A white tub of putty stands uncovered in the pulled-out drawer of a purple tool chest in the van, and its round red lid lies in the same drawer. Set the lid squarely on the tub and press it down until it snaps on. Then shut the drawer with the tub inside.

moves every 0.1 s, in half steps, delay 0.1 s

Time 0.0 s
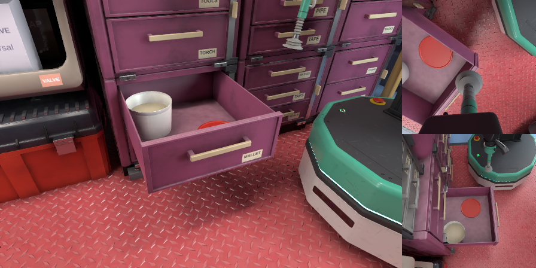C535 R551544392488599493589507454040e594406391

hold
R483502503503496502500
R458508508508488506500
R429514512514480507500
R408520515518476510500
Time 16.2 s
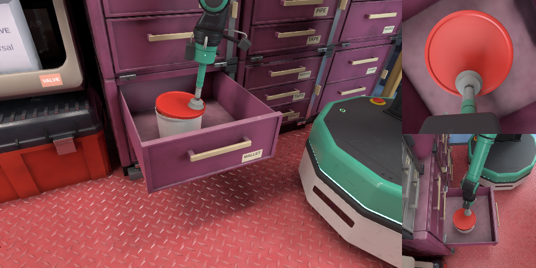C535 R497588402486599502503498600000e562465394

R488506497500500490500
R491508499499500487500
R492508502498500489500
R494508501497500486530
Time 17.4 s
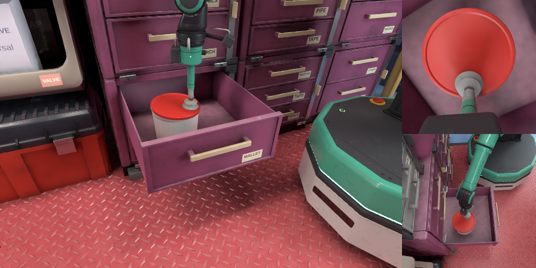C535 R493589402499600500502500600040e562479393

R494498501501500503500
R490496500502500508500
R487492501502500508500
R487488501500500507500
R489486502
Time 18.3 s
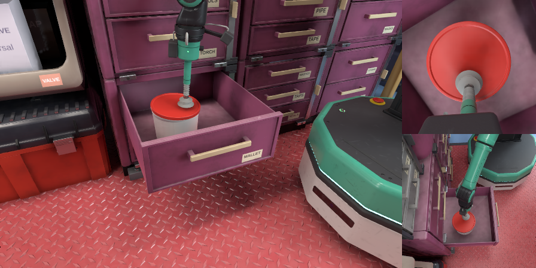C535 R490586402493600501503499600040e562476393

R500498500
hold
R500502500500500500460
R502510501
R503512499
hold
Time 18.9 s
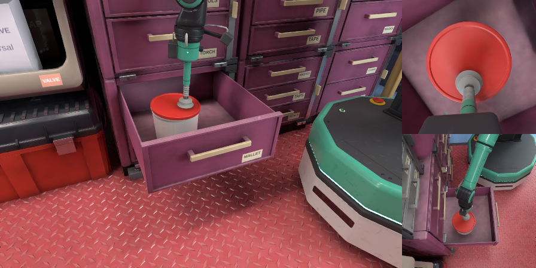C535 R490587402493600501503499600000e562477393

R500504500
hold
hold
hold
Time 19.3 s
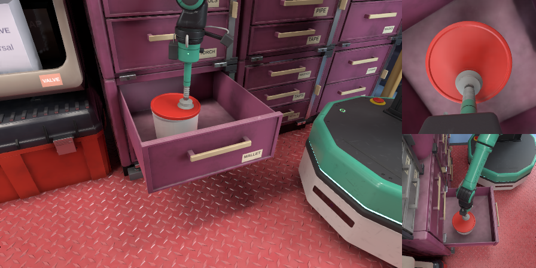C535 R490587402493600501503499600000e562478393

hold
R500494500
R500486500
R500478500
R502478501
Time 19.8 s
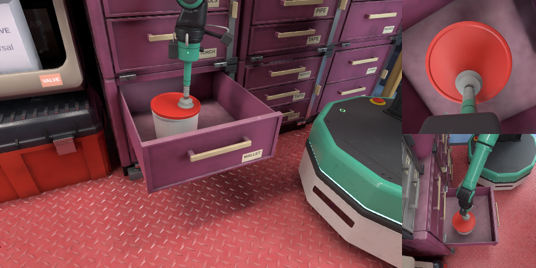C535 R490585402493600501503499600000e562475393

R500486500
hold
hold
hold
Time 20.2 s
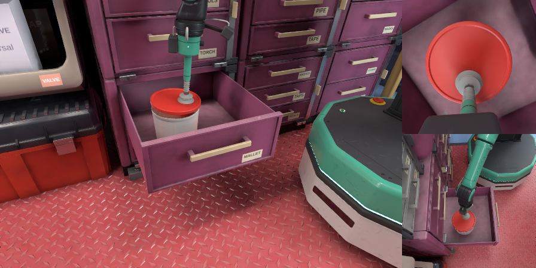C535 R490583402493600501503499600000e562473393

R494498501502500511500
R489496502503500524500
R487494501505500532500
R487498501504500534500
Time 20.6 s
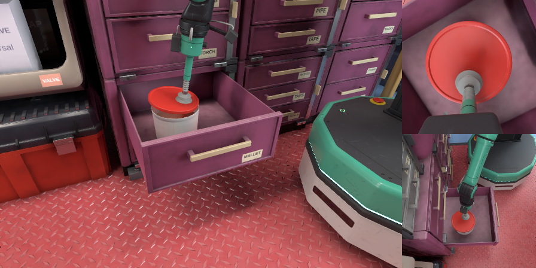C535 R488583402477597503503497600000e562464393

R484506502503500528500
R485514504503500521500
R499516502
R518512498
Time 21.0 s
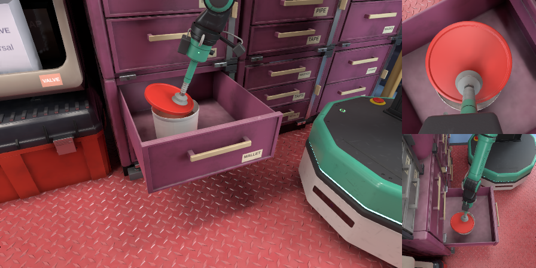C535 R487585403465593505503496600000e563462393

R529504496
R541504494
R548506494
R546506493
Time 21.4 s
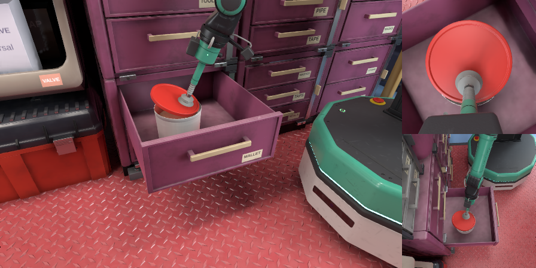C535 R492585402464593505504496600000e563457393

R535498495499502487500
R531490494496506478500
R526490494492514476500
R526498491492522480500
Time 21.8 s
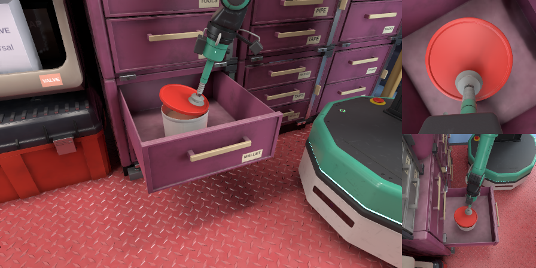C535 R499583401475597504508498600000e564454392

R523500491492522483500
R522502493493520486500
R509500497496512492500
hold
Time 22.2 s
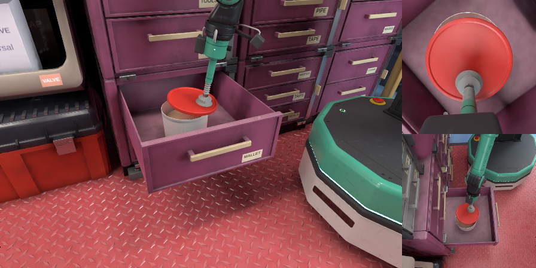C535 R503583399485599502522501598000e564455392

R500500500
hold
R499502502
R492506502
R487512501
R488518499
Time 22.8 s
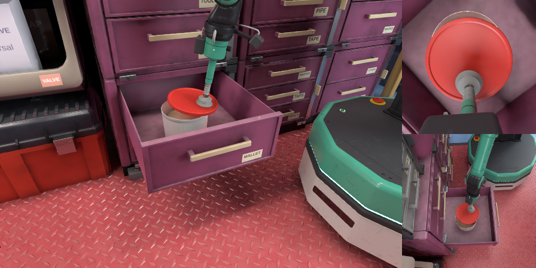C535 R502584399485599502521501598000e563457392

R490518500
R486510503
R483504503
R484502506
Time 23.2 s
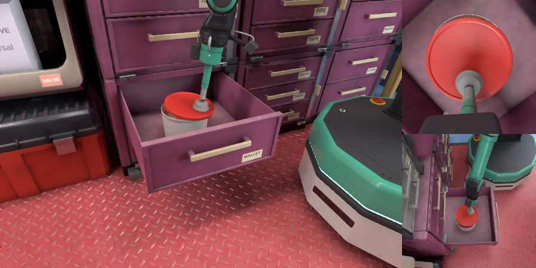C535 R499587400485599502521501598000e562461392

R487504505
R488506507
R489508502
R490508500
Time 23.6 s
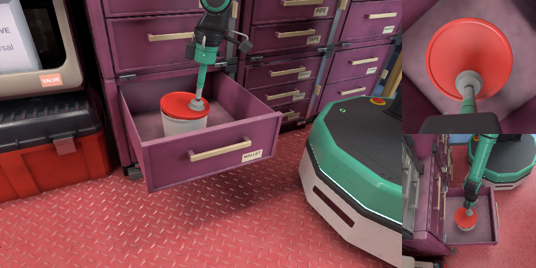C535 R497587400485599502521501598000e562463392

R489508498498500499500
R491508496498500496500
R489508495499500494500
R489510498498500492500
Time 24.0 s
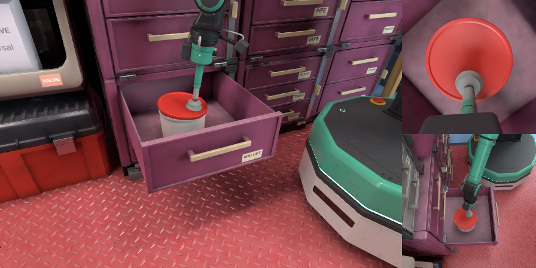C535 R495587400488599502521501598000e562467392

R491510499498500489500
R490510500498500489500
R490510500498500489500
R494508501498500492500
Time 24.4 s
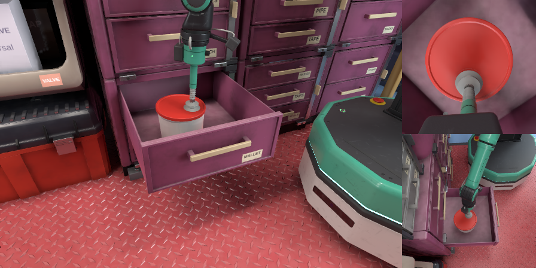C535 R493588400496600501521500598000e562478392

R500508500499500494500
hold
R500508500
hold
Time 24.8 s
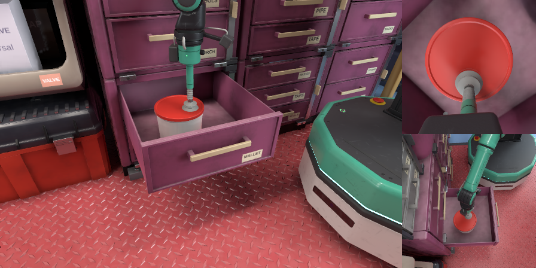C535 R493588400500600500522500598000e562482392

hold
R500506500500500500530
hold
R500504500
hold
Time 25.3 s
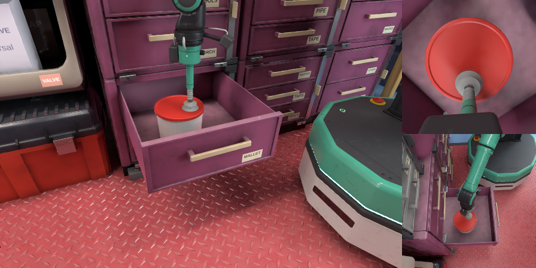C535 R493588400500600500522500598040e562482392

R500502500
hold
hold
R500498500
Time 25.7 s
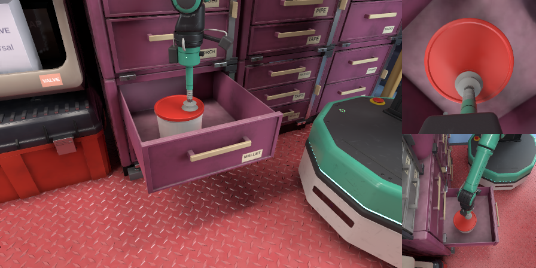C535 R493589400500600500522500598040e562482392

hold
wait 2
R481494504502500516500
R463488509503500528500
R461494512503500524500
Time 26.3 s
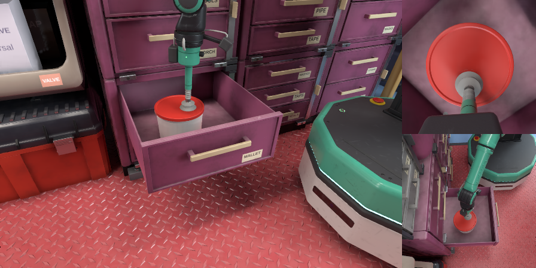C535 R489588401490599501522501598040e562476393

R473514508502500511500
R483528503
R494532501
R504534501
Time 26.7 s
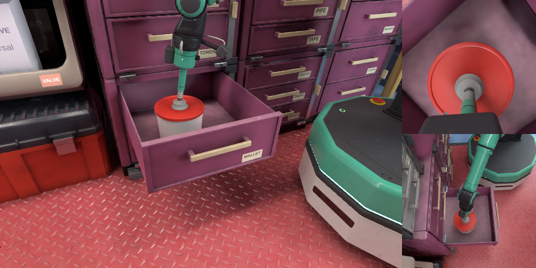C535 R485592402485599502521501598040e563483393

R512534501
R517536500
R521542497
R523544498
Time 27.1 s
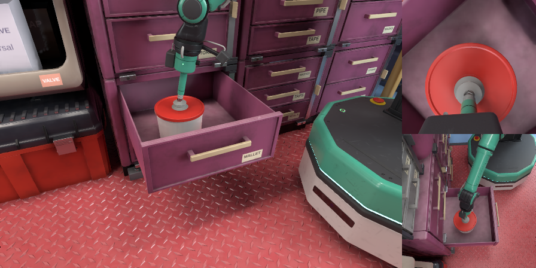C535 R484593402482598502521502598040e563484393

hold
hold
R518534498
R513524499
R507512500
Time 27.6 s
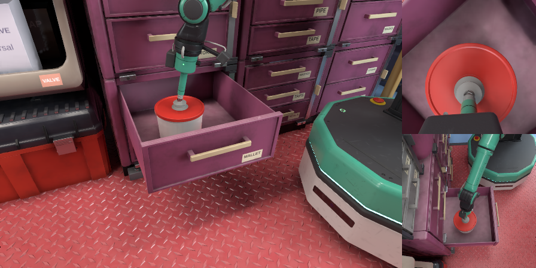C535 R484593402483599502521501598040e563484393

R502498501
R501472498
R504450498500500500500
R523452491504496505500
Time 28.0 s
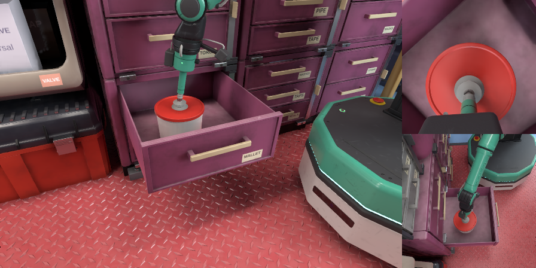C535 R484589402485599502521501598040e562478393

R547470484508492510500
R557480480509490511500
R556488482509490511500
R549496485509492511500
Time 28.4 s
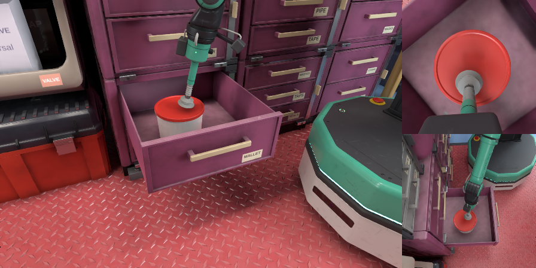C535 R495584398477597507516497599040e563458390

R547498484509492511500
R544500484510492510500
R539506485509492508500
R533510486508492510500
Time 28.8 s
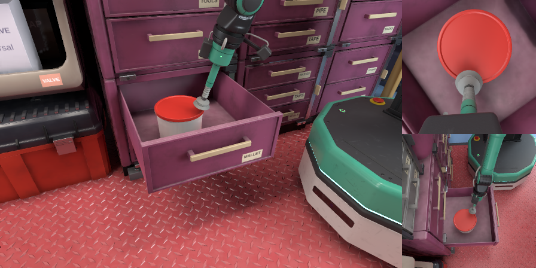C535 R504584395469594512510491599040e567452386

R532512488508492510500
R534514489509492508500
R528534495510492510500
R512556501511490512500
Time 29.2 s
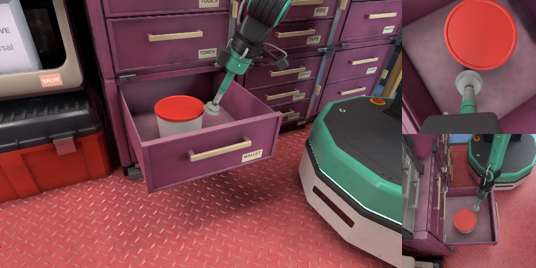C535 R509587393461591516505485599040e578458383

R499562504510488514500
R482546509508492510500e510562500
R467526514506496506500
R457512517
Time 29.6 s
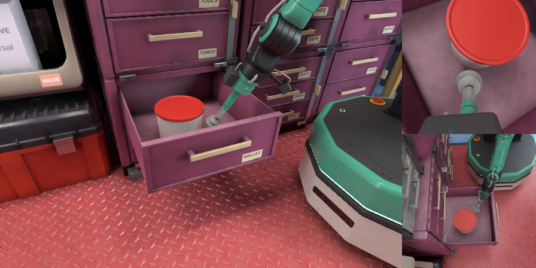C535 R505598394454587519501479598040e581472383

R456502519
R450496520499500502500
R448494520
R448494520
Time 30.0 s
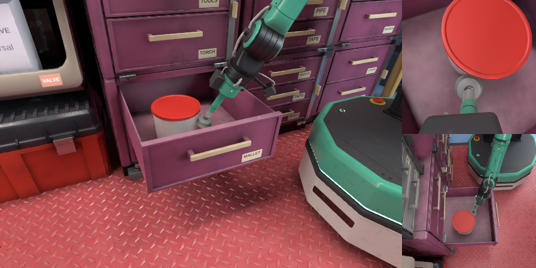C535 R498599397454587519501479598040e574474385

R449494519
R452494518
R461496515
R477494509
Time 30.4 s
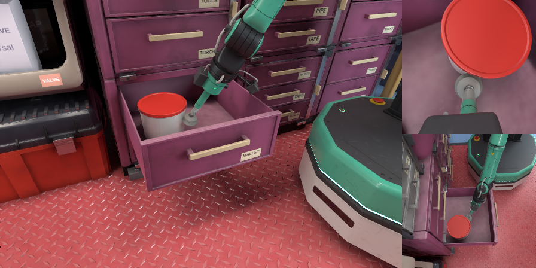C535 R489598401454587519501479598040e567475387

hold
hold
hold
R521484490
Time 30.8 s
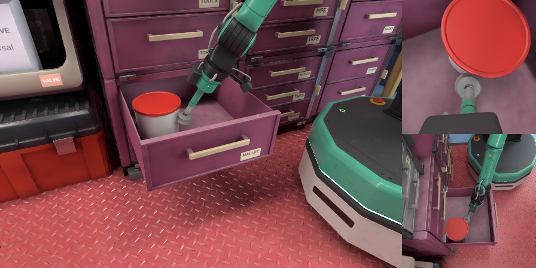C535 R487598402454587519501479598040e567475387

R542466480
R557440469
R559422463
R561410457
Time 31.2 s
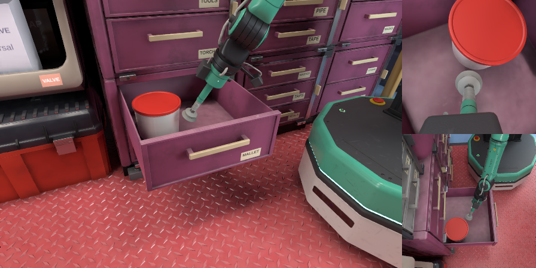C535 R495589397453586518501480598040e575463384

R566418456
R575434447503500499500
R585456439507502500500
R592476432511502502500
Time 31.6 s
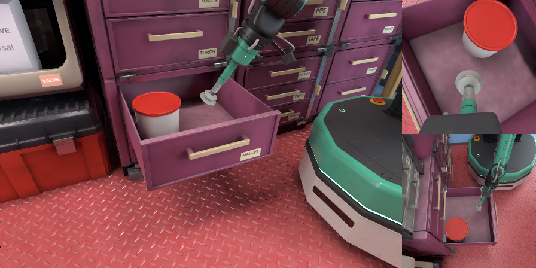C535 R509574387453586520501478598040e588449377

R590490431513504506500
R593504430513504506500
R589514432513502506500
R576538448512502503500
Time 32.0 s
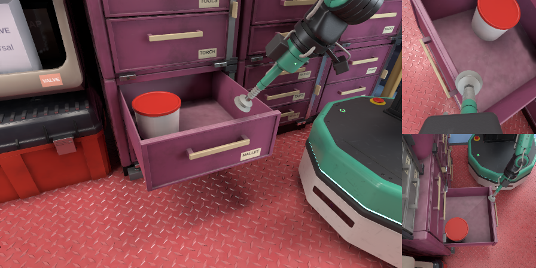C535 R528572372450582528504470595040e601449366

R562564465512502503500
R543586486511502505500
R527594504509502504500e459578450
R508576524508502503500
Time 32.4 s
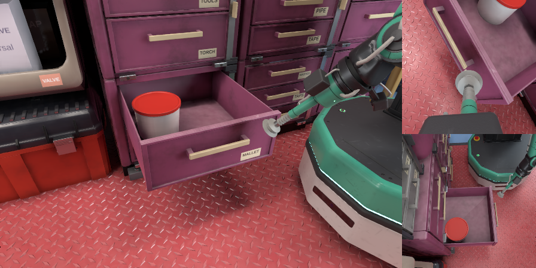C535 R540586366447577537507461592040e600462357

R496552534505500503500
R495528528503500502500
hold
hold
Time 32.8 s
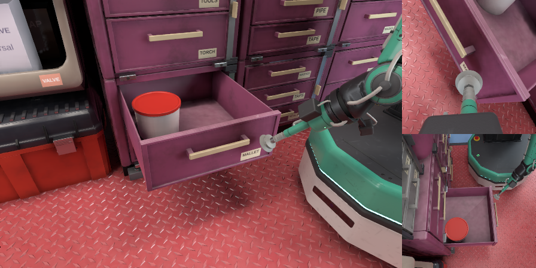C535 R539596371446574540508458590040e596469356

hold
hold
R493498517
R488498533503502499500
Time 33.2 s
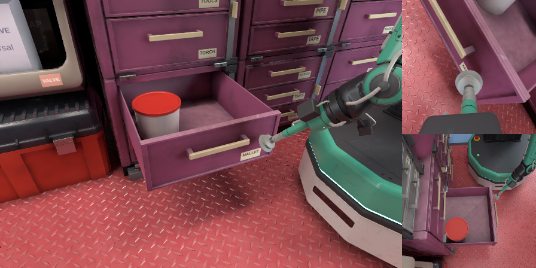C535 R538595373447574540508457590040e596469357

R480500547
R476500556504502498500
R468496582507502497500
R463498605508504498500
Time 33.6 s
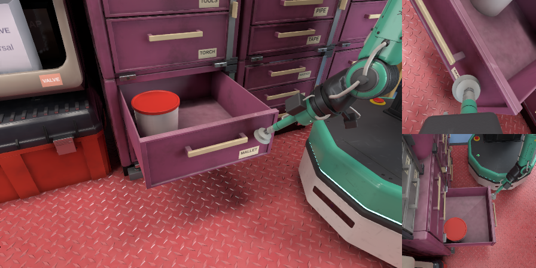C535 R534596382448574542508455589040e593470363

R458498616508504498500
R456498618508504498500
R456496615509504497500
R457496613509504497500
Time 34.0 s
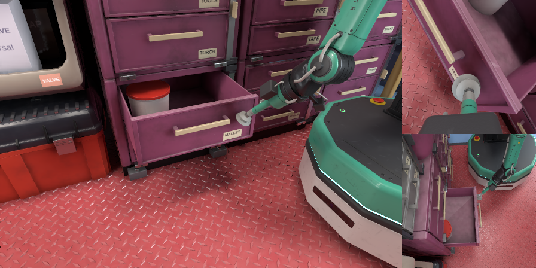C535 R525596404450573548509450586040e588472375

R454494614508504498500
R457494611508504498500
R458494605507504500500e475512555
R463492591506502499500
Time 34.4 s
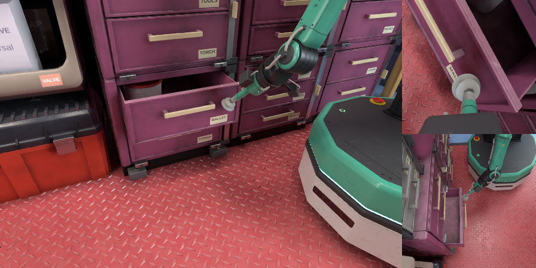C535 R517596424453571553510445583040e583476386

R469492578506502499500
R471492567
R475492558
R479490549
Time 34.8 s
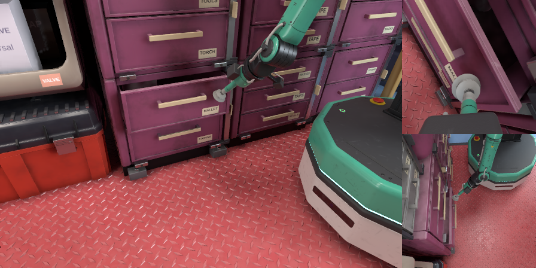C535 R512597436454570554510443582040e581478393

R484490535
R491492520
hold
R495490511501502503500
hold
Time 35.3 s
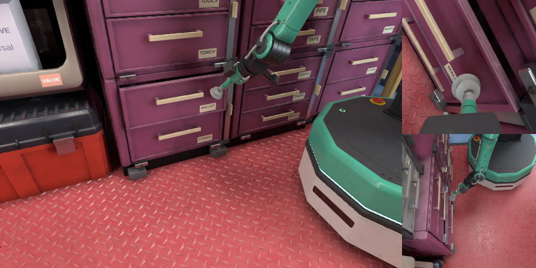C535 R511596439454570555510443581040e581479395

R492490512
R492492516
R490492518
R489490519
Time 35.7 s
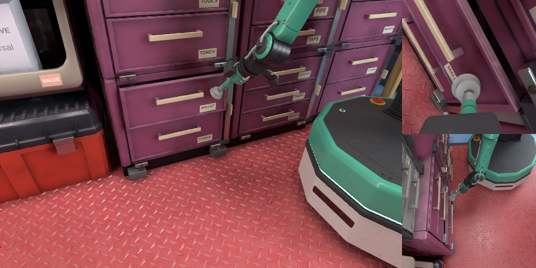C535 R511597440454570555510443581040e581479395

R488490521
R490490522
R490490522
R491490520
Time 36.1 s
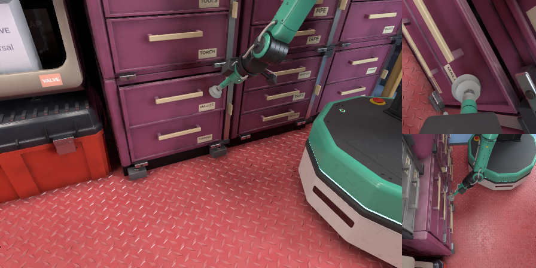C535 R510596441454570555511443581040e580480396

R491490520
R490490522
R490490522
R490490522
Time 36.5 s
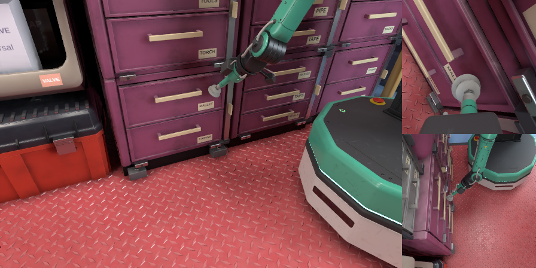C535 R510597443454570555510443581040e580480397

R489488524
R488488525
R500498500500500500500
R501498498
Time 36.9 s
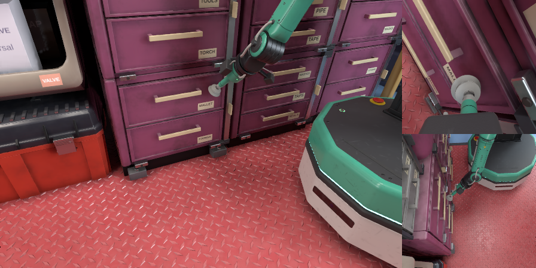C535 R509597443455570555510443581040e580481397

hold
hold
R498496506
hold
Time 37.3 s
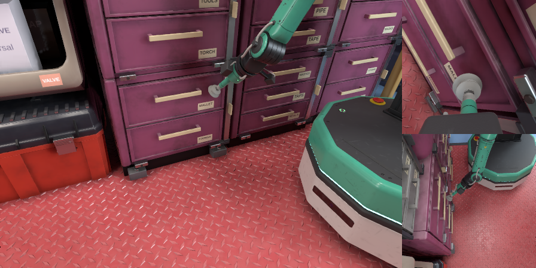C535 R510597443455570555510443581040e580481397

hold
R505496489
R514496466
R526488440
R536476425
